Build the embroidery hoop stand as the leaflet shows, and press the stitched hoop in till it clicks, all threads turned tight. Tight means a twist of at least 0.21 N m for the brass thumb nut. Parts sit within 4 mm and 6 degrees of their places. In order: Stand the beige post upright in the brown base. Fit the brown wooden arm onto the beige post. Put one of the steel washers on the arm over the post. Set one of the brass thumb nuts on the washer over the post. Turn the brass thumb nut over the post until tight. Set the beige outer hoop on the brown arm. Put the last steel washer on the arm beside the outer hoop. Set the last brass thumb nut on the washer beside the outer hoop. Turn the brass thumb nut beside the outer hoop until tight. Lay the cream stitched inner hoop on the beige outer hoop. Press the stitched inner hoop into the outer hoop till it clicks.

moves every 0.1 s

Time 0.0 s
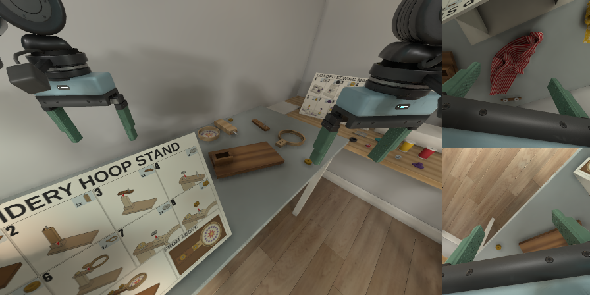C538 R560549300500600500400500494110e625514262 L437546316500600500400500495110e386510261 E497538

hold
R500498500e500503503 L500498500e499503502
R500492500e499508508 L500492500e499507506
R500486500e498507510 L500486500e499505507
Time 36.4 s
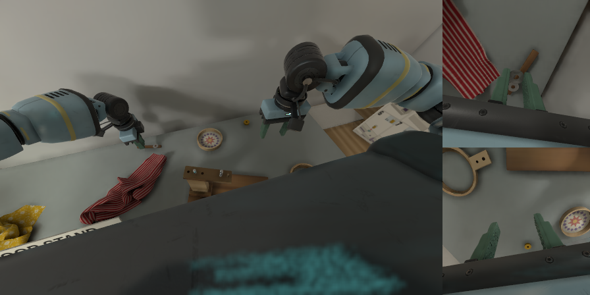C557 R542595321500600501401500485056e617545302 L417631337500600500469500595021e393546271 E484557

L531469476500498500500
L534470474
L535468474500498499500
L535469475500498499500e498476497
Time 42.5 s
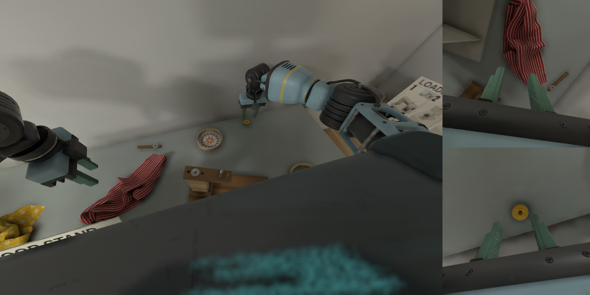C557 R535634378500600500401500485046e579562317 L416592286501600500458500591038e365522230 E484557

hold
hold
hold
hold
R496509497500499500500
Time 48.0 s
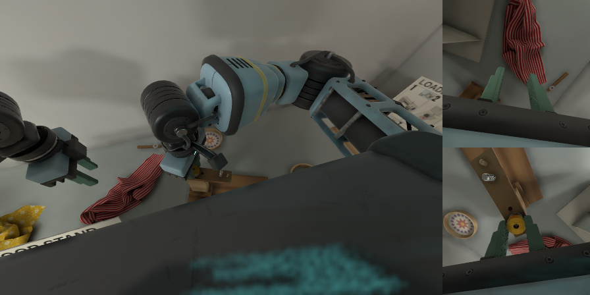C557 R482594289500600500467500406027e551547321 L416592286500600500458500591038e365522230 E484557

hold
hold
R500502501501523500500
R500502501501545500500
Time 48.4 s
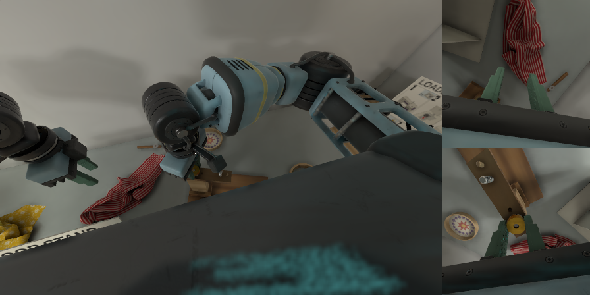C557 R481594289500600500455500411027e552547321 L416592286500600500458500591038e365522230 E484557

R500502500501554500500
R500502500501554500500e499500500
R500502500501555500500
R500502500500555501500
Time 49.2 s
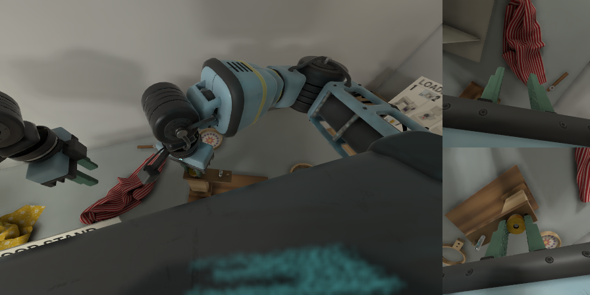C557 R482595289501600500413501549027e551549320 L416592286500600500458500591038e365522230 E484557

R500502500501554501500
R500503501501555501500e502501500
R500502501501555501500e502489501
R499502501501555501500
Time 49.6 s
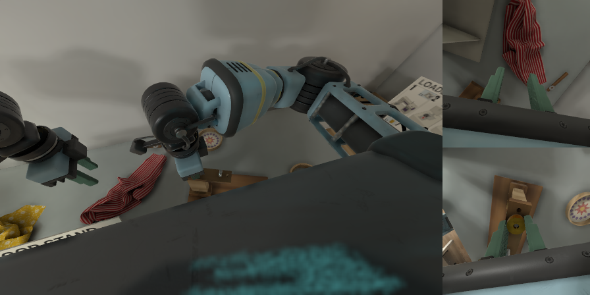C557 R481595289501600500475500597027e551548321 L416592286500600501458500591038e365522230 E484557

R499502500501555501500
R500502500501555501500
R500502500501555501500e500501500
R499502501500555500500
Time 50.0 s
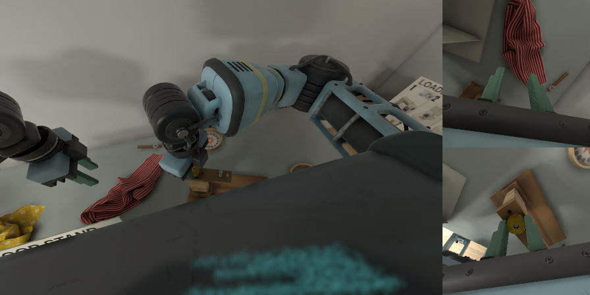C557 R482595289500600500553500585027e552548321 L416592286500600500458500591038e365522230 E484557

R499502501500554500500
R500502500501555501500
R500503500501555501500
R499502500501551500500
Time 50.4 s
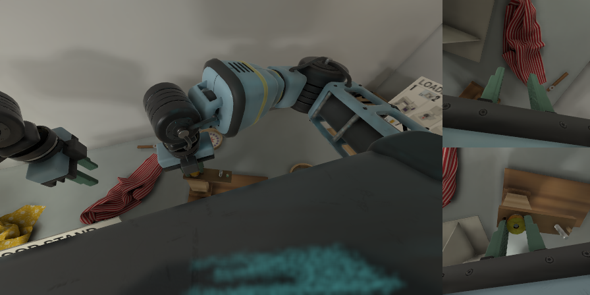C557 R482595289499600500598501521027e552549320 L416592286500600500458500591038e365522230 E484557

R499502500500532500500
R499502500500512500500
hold
hold
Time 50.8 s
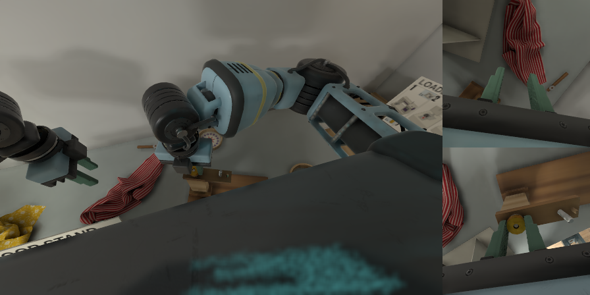C557 R481595289500600500600500492027e551550320 L416592286500600500458500591038e365522230 E484557

R500503500500478500511
R500503500500455500500
R500501500500446500500
R500499500500446500500
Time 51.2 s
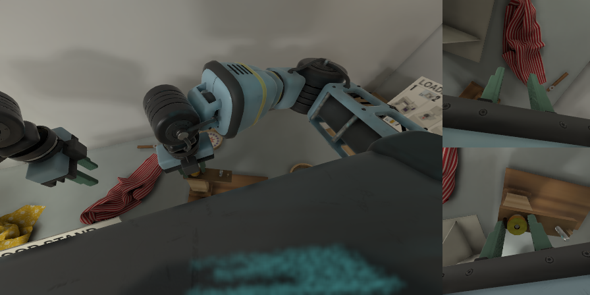C557 R482595289500600500590500543038e552550320 L416592286500600500458500591038e365522230 E484557

R500500500499445499500
R500500500499445499500
R500500500500446500500
R500500500500446500500
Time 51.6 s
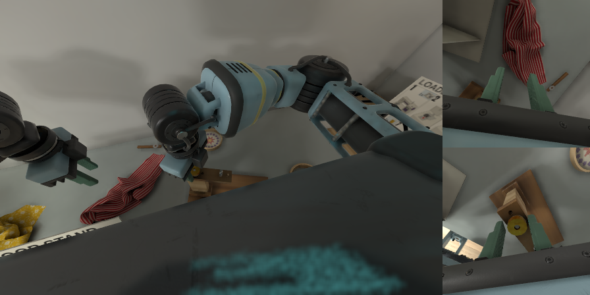C557 R482595289500600500530500595038e552548320 L416592286500600500458500591038e365522230 E484557

R500500500499446499500e500493501
R500500500499446499500
R500500500500445500500
R500500501500445500500
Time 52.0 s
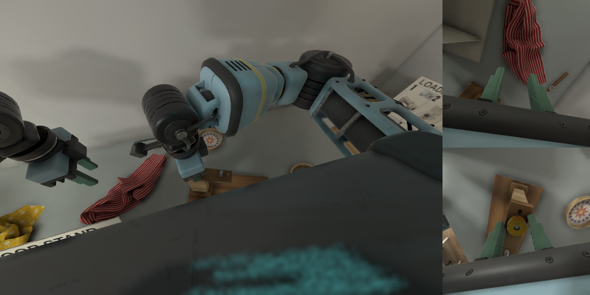C557 R482595289500600500451500587038e552546321 L416592286500600500458500591038e365522230 E484557

R500500501500446499500
R500500500499446499500
R500500500499445499500
R500500500500446500500
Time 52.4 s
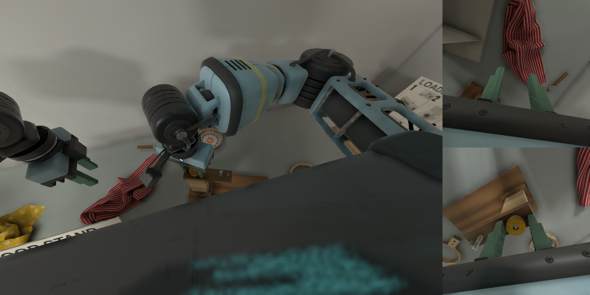C557 R482595289501600500403501524038e551546321 L416592286500600500458500591038e365522230 E484557

R500500500500446500500
R500500500500446499500
R500500500499446499500
R500500500499446499500
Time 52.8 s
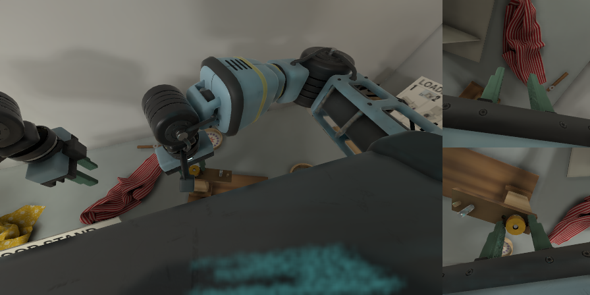C557 R481595289500600501415500447038e552545321 L416592286500600500458500591038e365522230 E484557

R500500500500445499500
R500500500500445499500
R500500500500445500500e501495500
R500500500499453500476
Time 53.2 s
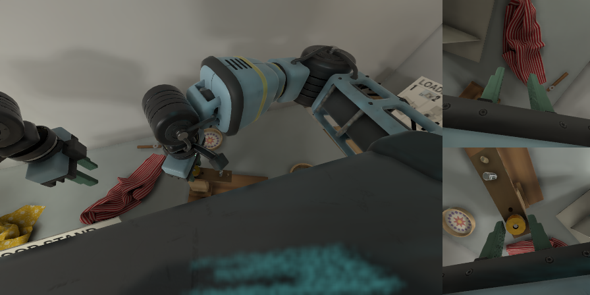C557 R481595289500600501481501402038e552544321 L416592286500600500458500591038e365522230 E484557

R500500500500491500500
R500501500500531500500
R500500500500551500500
R500500500500555500500
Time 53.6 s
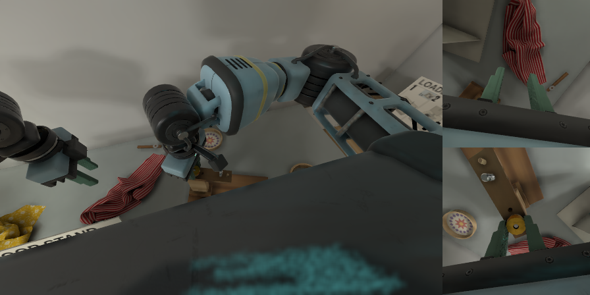C557 R482595289500600500458500409027e552544321 L416592286500600500458500591038e365522230 E484557

R500500500501554501500
R500500500501555501500
R500500500501555501500
R500500500501554501500
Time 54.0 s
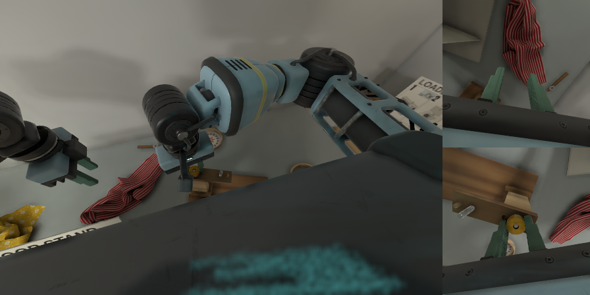C557 R482595289500600501405500469027e552545321 L416592286500600500458500591038e365522230 E484557

R500500500501554501500
R499501500501554501500e500499500
R499501500500555501500
R499501500500555501500
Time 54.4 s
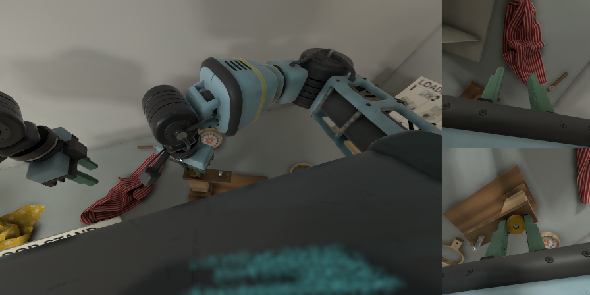C557 R481596289501600500412501547027e551546321 L416592286500600501458500591038e365522230 E484557

R500501501501555501500
R499501500501554501500
R499501500501555501500
R499501500501555501500
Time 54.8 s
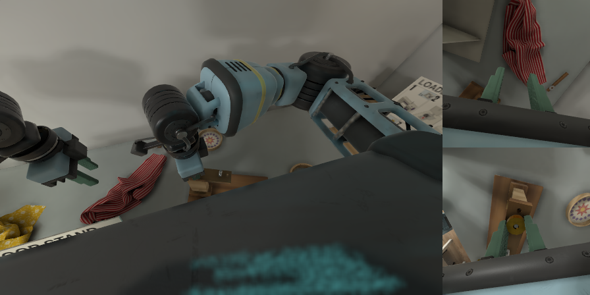C557 R482596289501600500474500597027e551547321 L416592286500600500458500591038e365522230 E484557

R499501501501555501500
R499501501501554501500
R500501501501554501500
R500501501501555501500
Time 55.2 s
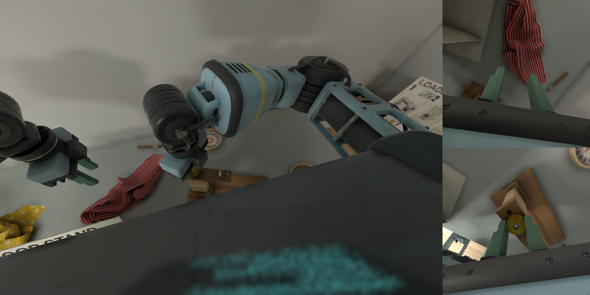C557 R482596289500600499552501585027e552549321 L416592286500600500458500591038e365522230 E484557

R499501501501555501500e500500500
R499501500501555500500
R500501500501554500500
R500501500501550500500
